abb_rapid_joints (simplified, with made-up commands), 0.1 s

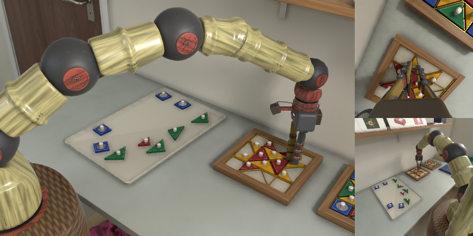R joints 15 56 14 49 0 60 27, 802 -208 50, 0 -1 -100, -67 -75 0, 11. Torso joints 166. Base. Camera -62 -757 832, 51 66 -56, 80 -61 1
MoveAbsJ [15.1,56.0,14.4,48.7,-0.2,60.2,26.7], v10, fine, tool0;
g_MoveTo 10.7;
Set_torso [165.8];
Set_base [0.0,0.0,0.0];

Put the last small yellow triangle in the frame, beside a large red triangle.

MoveAbsJ [15.1,56.1,14.4,48.7,-0.1,60.1,26.7], v10, fine, tool0;
g_MoveTo 23.7;
Set_base [0.3,-0.1,0.0];
